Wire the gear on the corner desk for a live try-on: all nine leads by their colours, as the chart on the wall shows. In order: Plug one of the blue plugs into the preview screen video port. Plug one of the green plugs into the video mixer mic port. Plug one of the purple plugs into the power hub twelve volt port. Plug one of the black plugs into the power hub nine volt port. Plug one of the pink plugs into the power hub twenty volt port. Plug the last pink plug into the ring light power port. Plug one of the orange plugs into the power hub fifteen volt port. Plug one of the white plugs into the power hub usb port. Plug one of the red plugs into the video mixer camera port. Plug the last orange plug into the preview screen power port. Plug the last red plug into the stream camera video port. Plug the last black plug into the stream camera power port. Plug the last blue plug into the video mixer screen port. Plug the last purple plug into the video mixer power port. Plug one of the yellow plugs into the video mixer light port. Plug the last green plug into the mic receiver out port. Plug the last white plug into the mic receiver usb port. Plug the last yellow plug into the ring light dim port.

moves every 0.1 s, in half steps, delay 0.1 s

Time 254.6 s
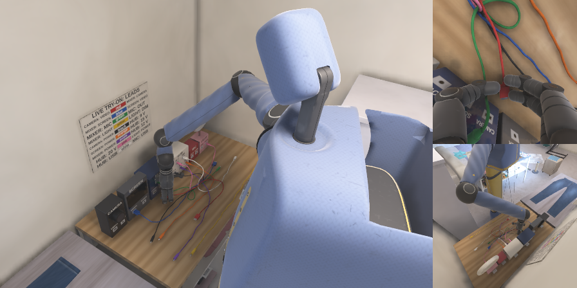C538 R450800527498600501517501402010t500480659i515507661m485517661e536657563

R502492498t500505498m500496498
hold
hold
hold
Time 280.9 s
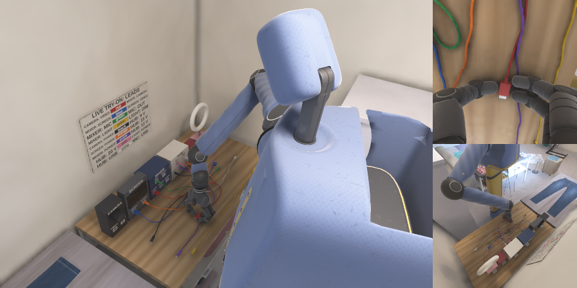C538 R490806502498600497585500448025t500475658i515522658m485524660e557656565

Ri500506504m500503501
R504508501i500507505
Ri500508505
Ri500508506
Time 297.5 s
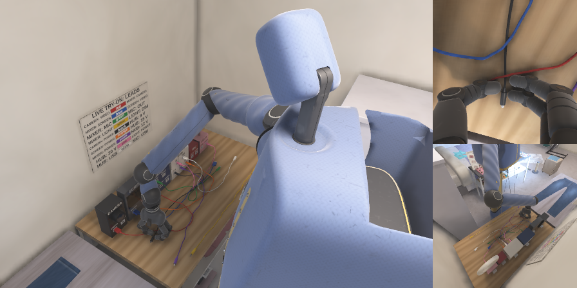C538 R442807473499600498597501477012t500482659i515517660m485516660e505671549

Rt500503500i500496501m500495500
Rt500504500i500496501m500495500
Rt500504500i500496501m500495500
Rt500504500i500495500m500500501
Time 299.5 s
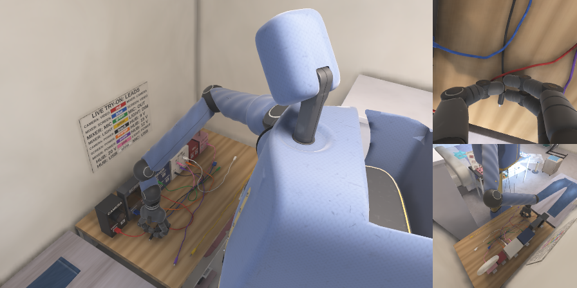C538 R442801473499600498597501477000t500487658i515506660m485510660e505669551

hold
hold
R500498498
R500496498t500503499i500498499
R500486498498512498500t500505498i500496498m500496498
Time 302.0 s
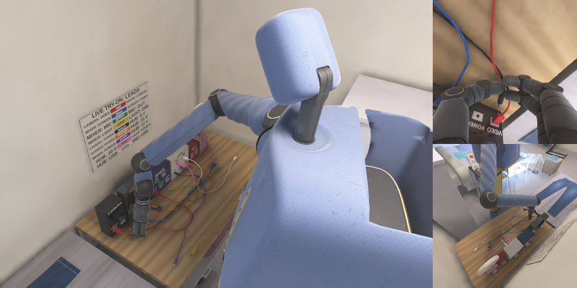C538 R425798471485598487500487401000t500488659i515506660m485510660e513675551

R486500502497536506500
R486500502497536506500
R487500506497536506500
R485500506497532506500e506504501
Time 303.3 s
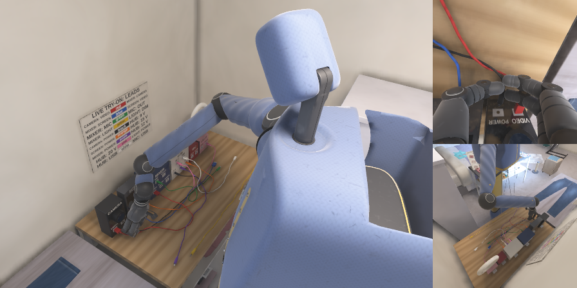C538 R419799474475597493460483410000t500488659i515505659m485510660e515678550

hold
R502496496
R502496498500498498500
R498494502501494492500
R491492505500492486500
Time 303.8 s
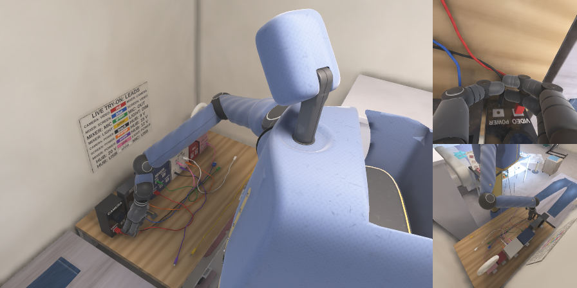C538 R419799474477597493461484410000t500488659i515505659m485510660e515678550

R489490507500490484500
R489490511502490484500
R489492509501494490500
R487496504501498496500
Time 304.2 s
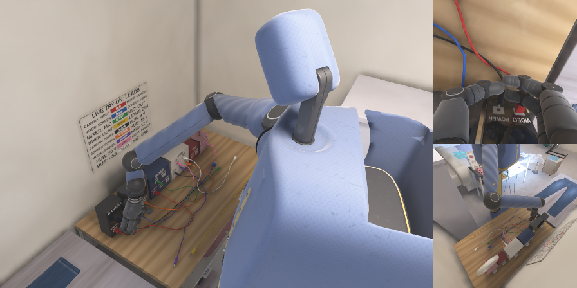C538 R417798476488599492465488407000t500488659i515505659m485510660e508677548

R491498505
R494498501
R496500499
R496500499
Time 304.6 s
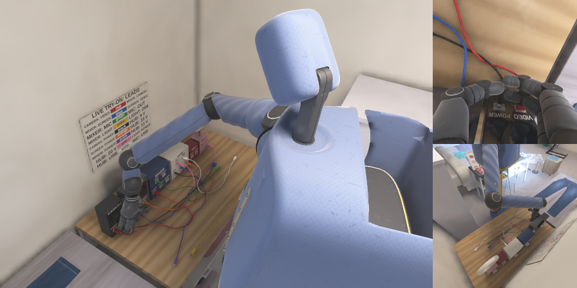C538 R415798477489599491466488407000t500488659i515505659m485510660e505677547

R496498501
R494496501
R492494503
R492494503
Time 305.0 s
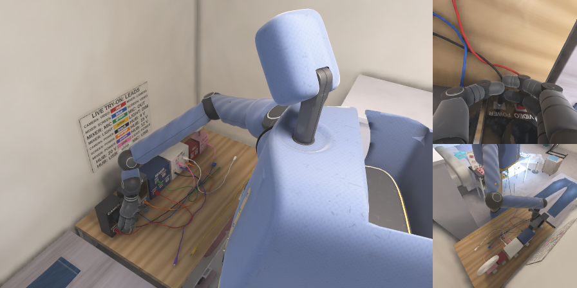C538 R414798478489599492466488407000t500488659i515505659m485510660e505677547

R489494505
R487496504t500503498m500496498
R487496506
R485494506t500504498i500498500
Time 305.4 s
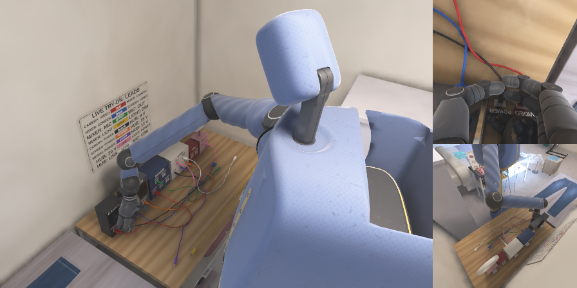C538 R413798478489599492466488407000t500488659i515504659m485510660e504677547

R485496508i500498499
R485496506t500505497m500494497
R485496506t500505497i500498499
hold
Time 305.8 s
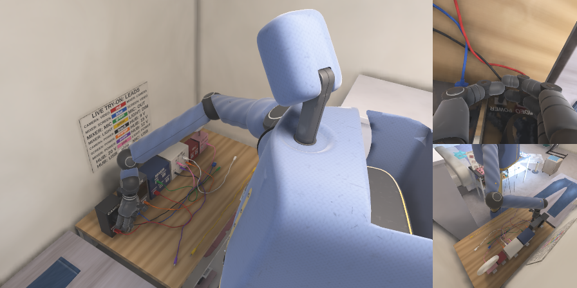C538 R412798479488599492466488407000t500488659i515503659m485511660e504677547

Rt500506496i500497498m500493497
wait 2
R491496505t500505497i500499499m500494497
R498496502t500495500i500510501m500504499
R500496502t500486501i500521501m500514499
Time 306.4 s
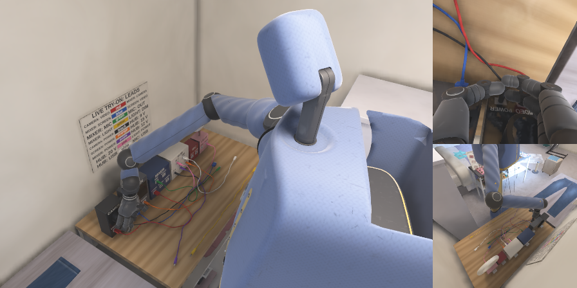C538 R412798479487599492466488407000t500488658i515504659m485511660e504677547

R504494501t500482500i500524501m500517500
R515480496t500484501i500518501m500517501
R529462496499504496500t500492499m500513500
R548448506500510498500t500498500m500505500
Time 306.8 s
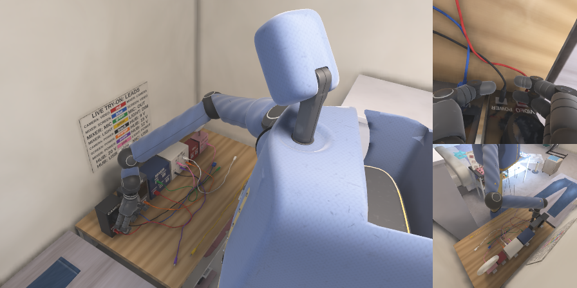C538 R415795479488599492465488407036t500470659i515528660m485530660e506675549

R562442520500516498500i500501500m500499500e548462534
R570446539500524498500
R573454558501528496500
R573468572501530496500
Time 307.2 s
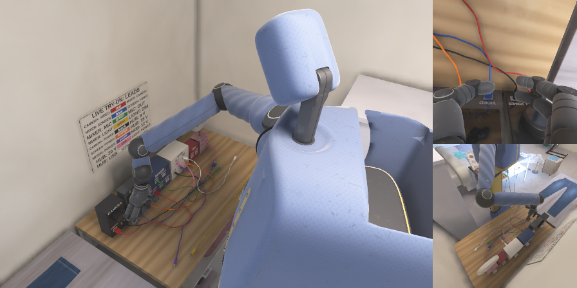C538 R427785485488599494453489413037t500470659i515529660m485529660e515669554

R568478579501530496500
R568484583502530496500
R568488583502530496500
R566490585502530498500e582456523
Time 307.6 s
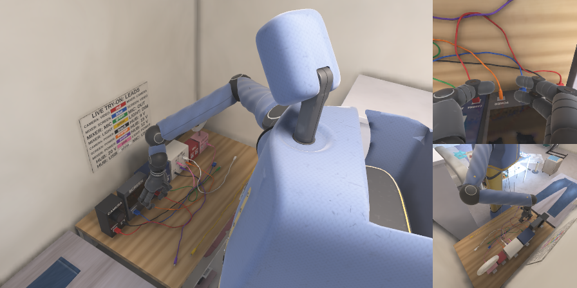C538 R442781503489599498434491425036t500470659i515529660m485529660e533661561

R565492587500530498500
R565494589501530496500
R563496587501530496500
R561496589502530498500
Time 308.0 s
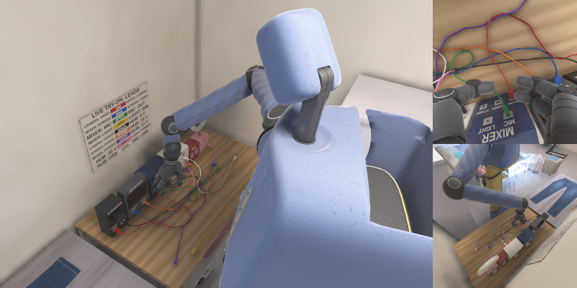C538 R456780522491600501419493442036t500470659i515529660m485529660e551652565

R563496591502530498500
R563496589501530496500
R561496587500530498500
R561498587500530498500
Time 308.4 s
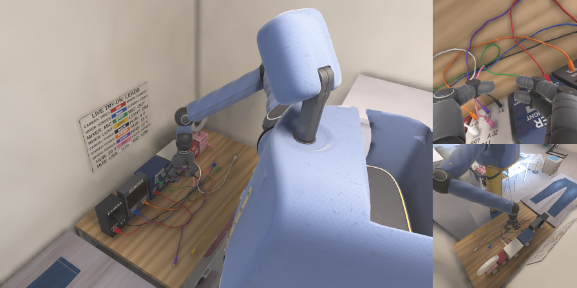C538 R469780542493600503408495461036t500470659i515529660m485529660e565644567

R565498589501530496500
R563498589500530498500
R563500589500530498500
R563502591500532498500
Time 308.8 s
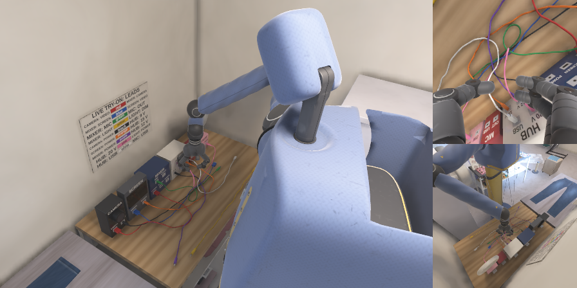C538 R483780561496600504401497483036t500470659i515529660m485529660e577637567

R561504589500532498500
R563506587501530496500
R562510585501528496500
R564520585500530498500
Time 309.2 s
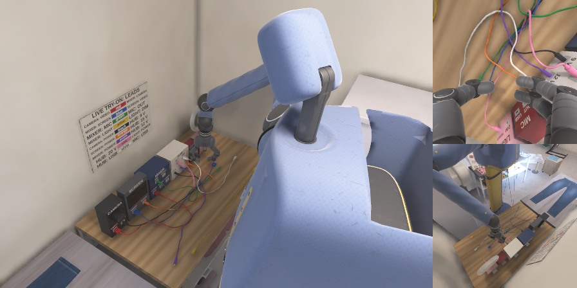C538 R498782583500600504400499509036t500470659i515529660m485529660e585631566

R560530578500530498500
R552542563500524498500
R538552545500518498500
R521550525502512500500
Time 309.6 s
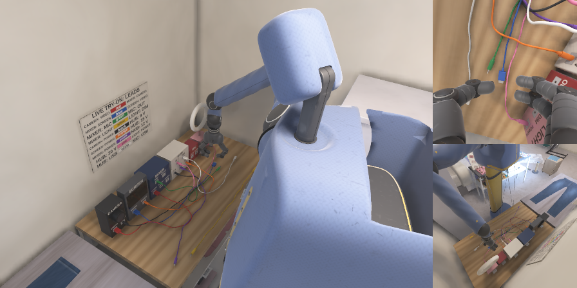C538 R508790597502600503403501525036t500470659i515529660m485529660e585631566

R509538507502506500500
R502522498
R502514498
R502504498
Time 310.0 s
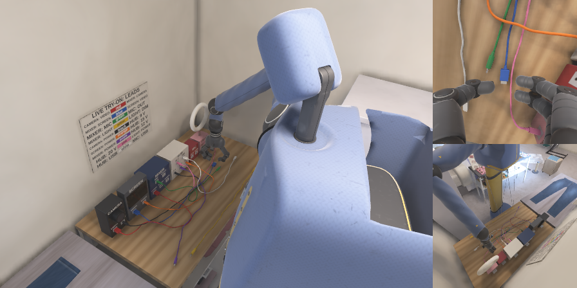C538 R510798599502600503404501530036t500470659i515529660m485529660e582636566

hold
hold
hold
R508502515t500504500i500496500m500496500e486506502
R518508533t500505500i500495500m500495500
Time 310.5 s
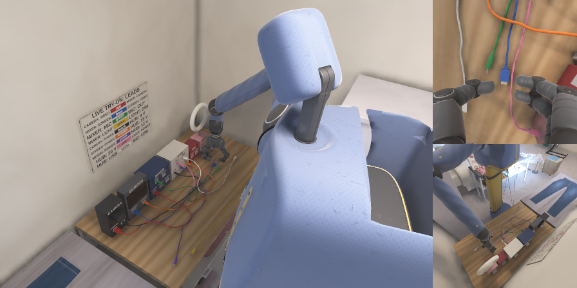C538 R510799599502600503404501529036t500470659i515529660m485529660e582636566

R521510543i500495500m500495500
R521512537t500503500i500495500m500495500
R513508524t500502500i500495500m500495500
R505506507t500502500i500495500m500495500
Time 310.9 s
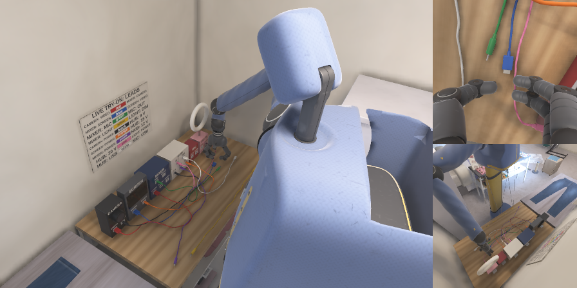C538 R514802608502600503404501529025t500475659i515523660m485523660e580637566

Rt500503500i500495500m500495500
R501498496t500504500i500495500m500495500
Rt500504500i500495500m500495500
R502498498t500504500i500495500m500495500
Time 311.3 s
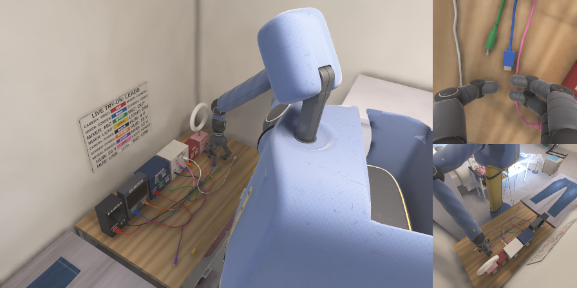C538 R514803608502600503404501529017t500478659i515517660m485518660e580638566

R502504498t500504500i500495500m500495500
R500508498t500504500i500495500m500495500
R500510498t500505500i500495500m500495500
R500510498t500505499i500495500m500495500
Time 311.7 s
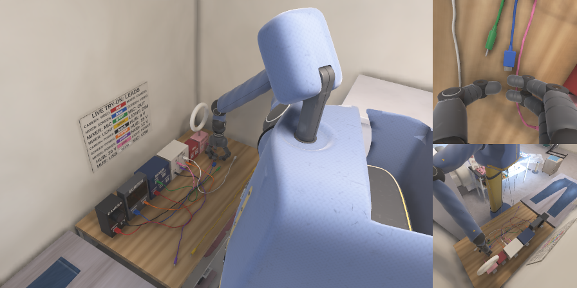C538 R514804608502600503404501529007t500483659i515512660m485512660e579639566

R502508496t500505499i500495500m500495500
R502504496t500505500i500495500m500495500
R502502496t500504500i500495500m500495500
Rt500504500
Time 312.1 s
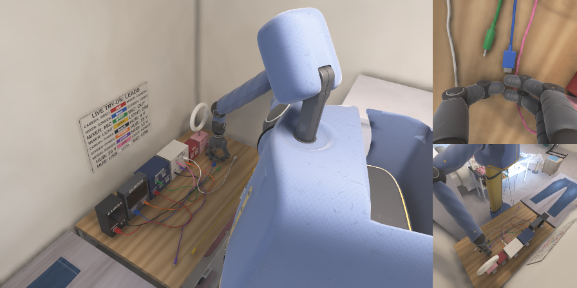C538 R514806609502600504404501529000t500489659i515507660m485507660e578640566

Rt500505500
hold
Rt500497499i500506500m500506499
R502502498t500488499i500516499m500516498
R500502498t500481499i500522498m500522497
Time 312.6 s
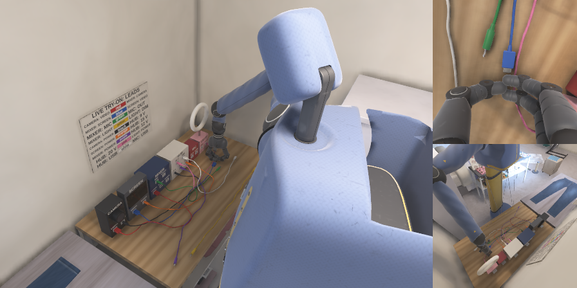C538 R514806609501600504404500530000t500492659i515505660m485506661e578640566

Rt500482500i500526499m500524498
R498498498t500486501i500521500m500519499
R498498498t500490501i500514500m500509500
R499498496t500493502i500507501m500497502
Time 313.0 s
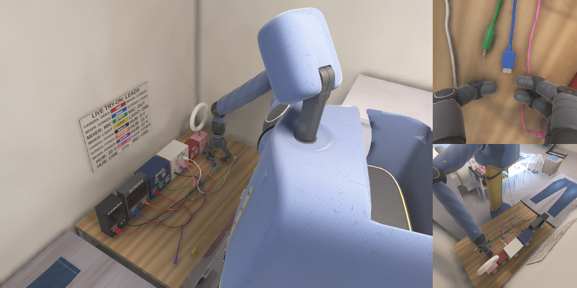C538 R514806609502600503404501529034t500473657i515530658m485530658e578641566

R496498485t500510499i500500501m500497501
R493498475t500521494i500488498m500491498
R492498469t500528488i500480495m500486494
R492498469t500522489i500480494m500485494
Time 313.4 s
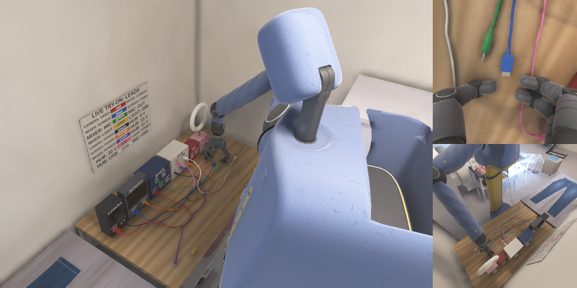C538 R513807606502600503404501530023t500483655i515530657m485527658e578640566

R492496471t500512495i500488496m500490496
R490496470t500478510i500506506m500506506
R492496471t500477511
R492498469t500475510
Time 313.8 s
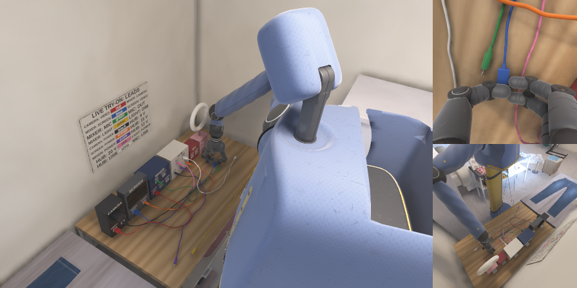C538 R511807601502600504404501530000t500495650i515516654m485517654e578640566

R492502467t500481508m500504502
R492506469t500484507
R497510477t500486506
R500512488t500489506
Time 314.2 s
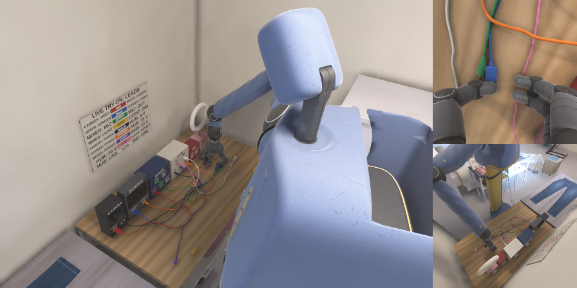C538 R508805595502600503404501529030t500473656i515525660m485525660e578640566

R501512494t500491507
R501512496t500493508
Rt500495508
hold
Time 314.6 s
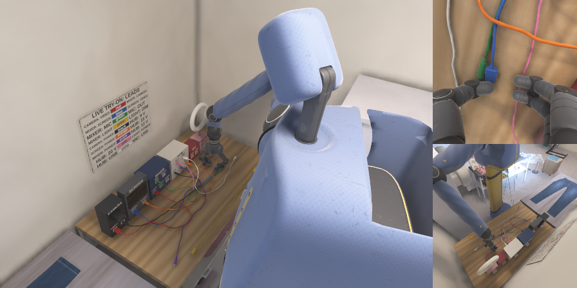C538 R509806594503600503404502529034t500469657i515525660m485525660e578640566

Rt500501504
Rt500502503
Rt500502502
Rt500503502
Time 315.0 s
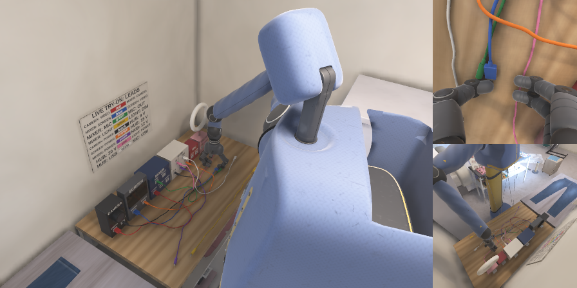C538 R509806594503600503404501529035t500468661i515525660m485525660e578640566

Rt500503502
Rt500504501
Rt500504501
hold
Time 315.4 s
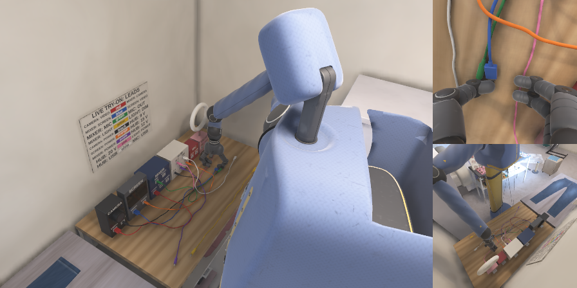C538 R509806594502600503404501529032t500471660i515525660m485525660e578640566

Rt500503500
R499506496
R499494496
R499480494
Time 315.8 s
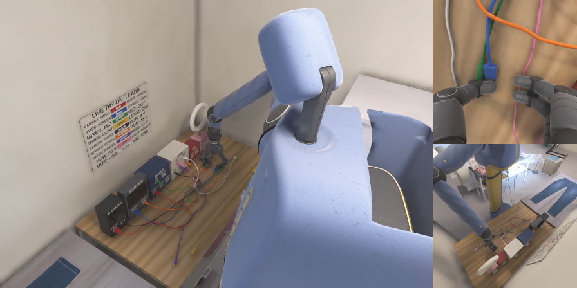C538 R509806594502600503405501530028t500474660i515524660m485525659e579640566

R501472496i500501501m500501501
R502468498t500499499i500501500
R502472498
R502476496
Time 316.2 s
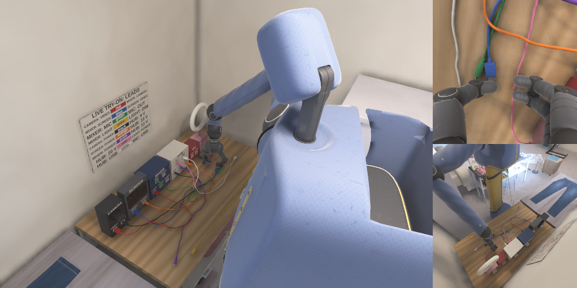C538 R508802594502600504404501529028t500475660i515525660m485526660e580637566

R502484496
R500490498
R500494500
hold
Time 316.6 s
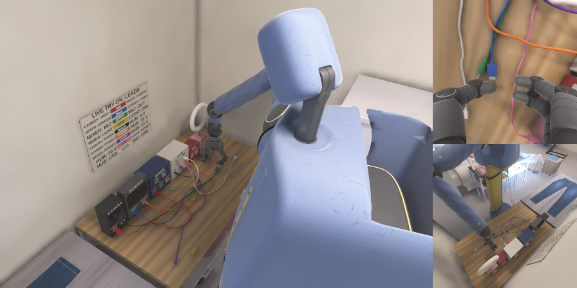C538 R508799594502600504404501529029t500474659i515526660m485526661e582636566

hold
hold
hold
R516502500498498500500
R532508504498496500500
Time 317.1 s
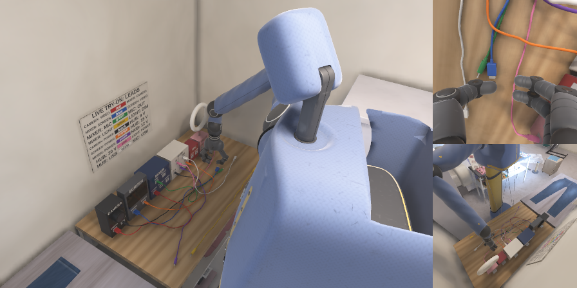C538 R509799594502600503404501529029t500474659i515526660m485526661e582636566

R540510505498494502500
R536512505
R524516501
R508520497500498500500
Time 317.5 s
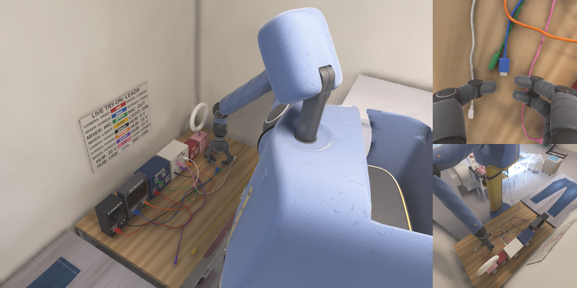C538 R516802595501600502404501526029t500474659i515526660m485526661e584635566

R500520498
R500516498
R500508498
R501502496
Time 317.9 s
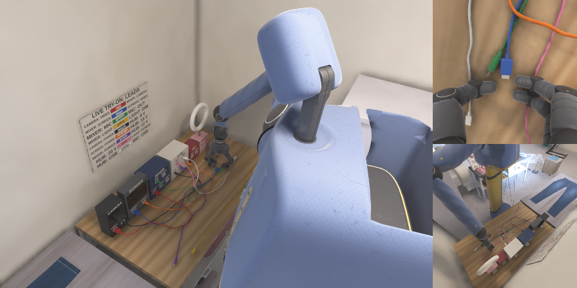C538 R516806595501600502403501526029t500474659i515525660m485525660e582637566

R498500486t500499500
R495500475
R492500469t500499500i500500501
R492500467
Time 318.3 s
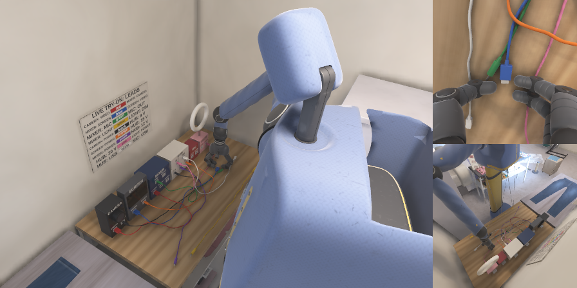C538 R516806593501600502403501526029t500473659i515525660m485525660e583637566

R492500467
R494500469
R494500467
R494500467
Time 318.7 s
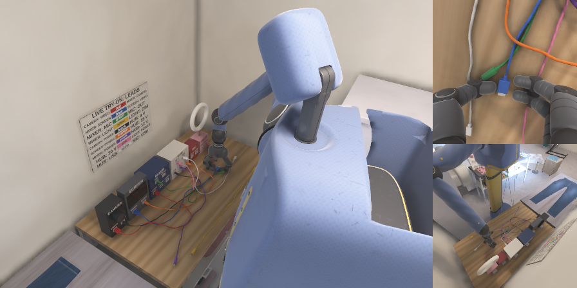C538 R513806586501600502403501526029t500473659i515524660m485525660e583637566

R497502479
R499504490
R501506494i500502502
hold
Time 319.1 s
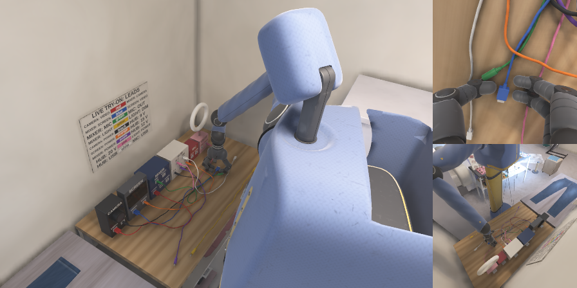C538 R513806584501600502403501526029t500473658i515524659m485525660e582637566

hold
Ri500503502m500501500
hold
hold
R502500496500508500500
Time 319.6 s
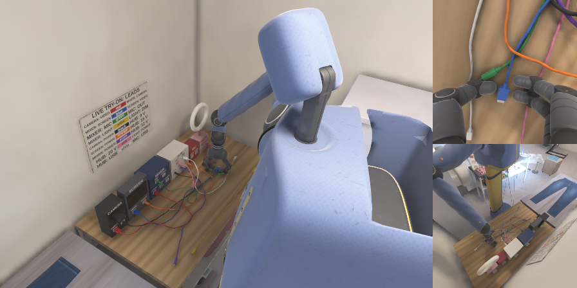C538 R513806584501600502403501526029t500473658i515524659m485525660e582637566

R502494500500516500500i500503503
R502492502500516500500i500504503m500500501
R502492502502510500500
hold
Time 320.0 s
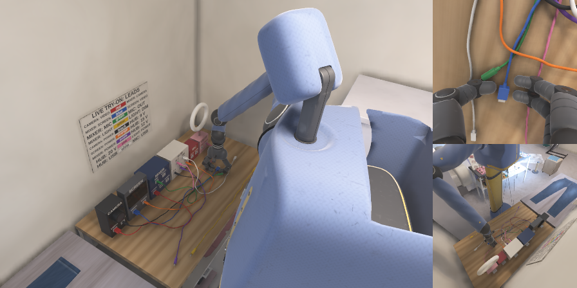C538 R513806584501600501406501534030t500473659i515526661m485526660e583637566

R502494498500502500500
Ri500501500
R500496498i500499499
Ri500498498
